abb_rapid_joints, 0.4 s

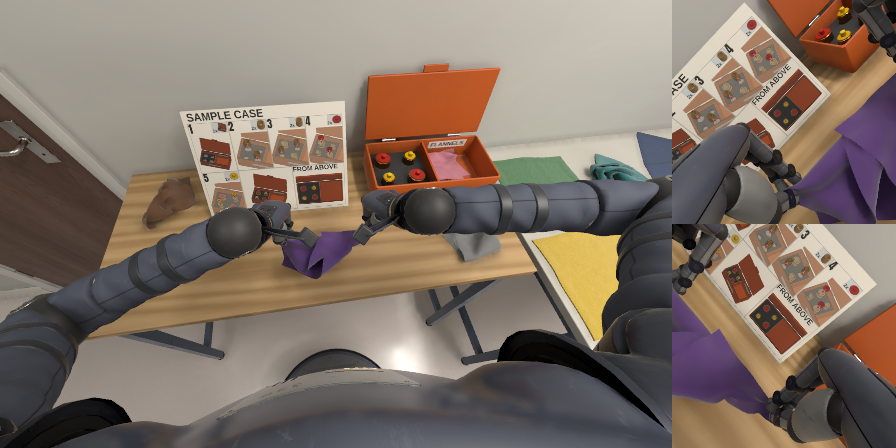R joints 63 54 -90 134 28 -71 72, 419 -134 1007, 1 0 -100, 96 29 1, 0, tips 15 39 125, 25 46 124, 6 46 126, -10 43 56, -22 42 50. L joints 39 35 -65 129 20 -89 59, 424 65 1006, 1 0 -100, -96 26 -1, 0, tips 15 -33 124, 25 -48 125, 6 -47 125, -10 -43 56, -22 -42 51. Torso joints 830. Base. Head -8 58. Camera 118 -9 1527, 52 -7 -85, -14 -99 0
T_ROB_R: MoveAbsJ [63.2,54.3,-90.3,134.2,28.1,-70.7,71.8], vmax, fine, tool0;
T_ROB_R: g_MoveTo 0.0;
T_ROB_R: Set_thumb [14.7,38.8,124.9];
T_ROB_R: Set_index [24.8,46.4,124.3];
T_ROB_R: Set_middle [6.0,46.4,125.7];
T_ROB_R: Set_ring [-10.0,43.2,55.8];
T_ROB_R: Set_little [-21.9,41.7,50.5];
T_ROB_L: MoveAbsJ [39.1,34.7,-64.6,129.5,19.9,-89.3,58.8], vmax, fine, tool0;
T_ROB_L: g_MoveTo 0.0;
T_ROB_L: Set_thumb [14.7,-32.8,124.1];
T_ROB_L: Set_index [25.0,-48.4,125.1];
T_ROB_L: Set_middle [6.2,-46.6,124.8];
T_ROB_L: Set_ring [-9.8,-42.9,55.8];
T_ROB_L: Set_little [-21.7,-42.2,51.1];
Set_torso [829.7];
Set_base [0.0,0.0,0.0];
Set_head [-7.9,58.1];

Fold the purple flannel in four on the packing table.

T_ROB_R: MoveAbsJ [64.6,52.5,-88.8,135.9,30.2,-75.2,73.2], vmax, fine, tool0;
T_ROB_R: Set_thumb [17.2,62.3,115.4];
T_ROB_R: Set_index [20.0,37.2,120.5];
T_ROB_R: Set_middle [4.8,36.2,119.4];
T_ROB_R: Set_ring [-10.4,42.7,55.8];
T_ROB_R: Set_little [-21.3,41.1,51.0];
T_ROB_L: MoveAbsJ [40.1,37.4,-62.9,133.2,23.4,-91.0,58.3], vmax, fine, tool0;
T_ROB_L: Set_thumb [20.6,-76.8,101.1];
T_ROB_L: Set_index [16.5,-28.2,114.0];
T_ROB_L: Set_middle [3.3,-27.5,111.7];
T_ROB_L: Set_ring [-10.1,-42.4,55.9];
T_ROB_L: Set_little [-21.2,-41.7,51.2];
